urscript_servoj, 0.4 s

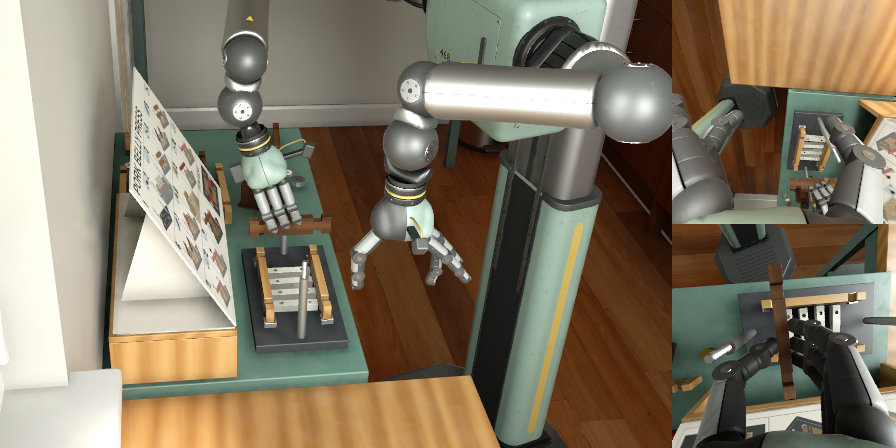R joints 100 19 -113 96 -62 27 94, 457 -24 137, -30 19 -93, 29 95 10, 9, tips 0 -14 145, 23 12 147, 0 12 147, -23 12 147. L joints 131 60 -129 129 -76 13 -42, 414 309 223, 0 0 -100, 96 -27 0, 96, tips 0 58 145, 23 -102 129, 0 -56 147, -23 -102 129. Torso joints 764. Base. Camera 1033 1304 1078, -38 -74 -55, -91 42 6
servoj([1.7463, 0.3303, -1.9712, 1.6690, -1.0873, 0.4716, 1.6420]) # right
rq_move(237) # right
set_thumb([0.000, -0.014, 0.145]) # right
set_index([0.023, 0.012, 0.147]) # right
set_middle([0.000, 0.012, 0.147]) # right
set_ring([-0.023, 0.012, 0.147]) # right
servoj([2.2809, 1.0410, -2.2492, 2.2453, -1.3282, 0.2345, -0.7257]) # left
rq_move(60) # left
set_thumb([0.000, 0.058, 0.145]) # left
set_index([0.023, -0.102, 0.129]) # left
set_middle([0.000, -0.056, 0.147]) # left
set_ring([-0.023, -0.102, 0.129]) # left
set_torso([0.764])
set_base([0.000, 0.000, 0.0000])

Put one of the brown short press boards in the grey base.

servoj([1.6787, 0.3143, -1.9965, 1.6256, -1.0569, 0.4235, 1.6186]) # right
rq_move(255) # right
set_thumb([0.000, 0.001, 0.138]) # right
set_index([0.023, 0.004, 0.144]) # right
set_middle([0.000, 0.004, 0.144]) # right
set_ring([-0.023, 0.004, 0.144]) # right
servoj([2.2813, 1.0419, -2.2495, 2.2458, -1.3284, 0.2343, -0.7261]) # left
set_thumb([0.000, 0.059, 0.146]) # left
set_index([0.023, -0.103, 0.129]) # left
set_ring([-0.023, -0.103, 0.129]) # left
set_base([0.000, 0.000, 0.0005])
